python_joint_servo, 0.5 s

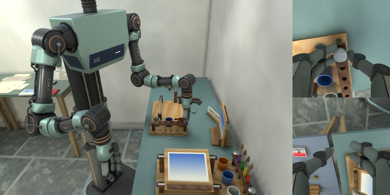R joints -2 26 118 28 -107 -104, 413 -321 192, 11 2 -99, -45 89 -3, 29, tips 0 -24 146, 12 23 146, -12 23 146. L joints 3 1 100 4 -101 110, 436 226 103, 2 -6 -100, 33 -94 6, 15, tips 0 17 145, 12 -15 146, -12 -15 146. Torso joints 865. Base. Camera 832 -629 767, -54 69 -48, 81 59 -6
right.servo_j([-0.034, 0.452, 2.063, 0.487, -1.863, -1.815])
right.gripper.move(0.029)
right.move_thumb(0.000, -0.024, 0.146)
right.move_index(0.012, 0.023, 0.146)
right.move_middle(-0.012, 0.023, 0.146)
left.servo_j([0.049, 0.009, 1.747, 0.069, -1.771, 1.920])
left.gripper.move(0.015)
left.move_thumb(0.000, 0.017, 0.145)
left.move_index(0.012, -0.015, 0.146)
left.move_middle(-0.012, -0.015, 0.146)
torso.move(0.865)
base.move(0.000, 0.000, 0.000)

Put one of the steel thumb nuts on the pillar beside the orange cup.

right.servo_j([-0.032, 0.449, 2.063, 0.484, -1.865, -1.816])
right.move_thumb(0.000, -0.024, 0.145)
left.servo_j([0.087, -0.008, 1.694, 0.029, -1.815, 0.750])
left.gripper.move(0.000)
left.move_thumb(0.000, 0.007, 0.142)
left.move_index(0.012, -0.008, 0.144)
left.move_middle(-0.012, -0.009, 0.145)
